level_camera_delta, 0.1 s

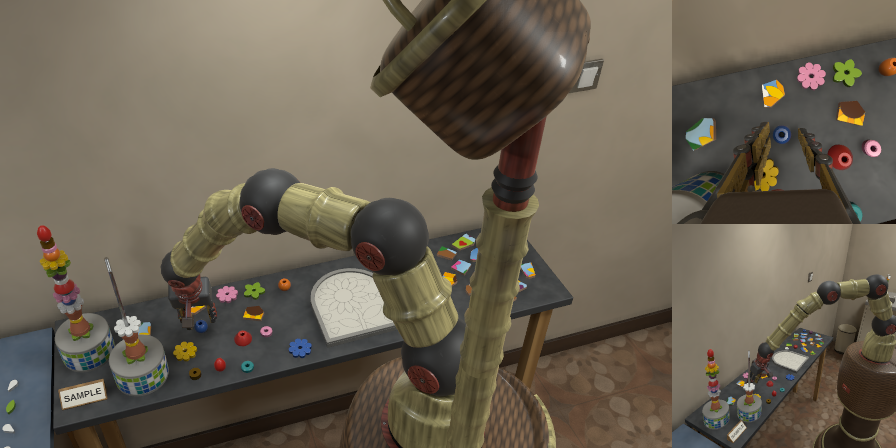R -351 1255 1138, -3 94 34, 99 -1 12, 46. Base. Camera 2047, -1 64 77, 100 1 0

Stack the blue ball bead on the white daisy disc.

R496517498500500501495 B500500500
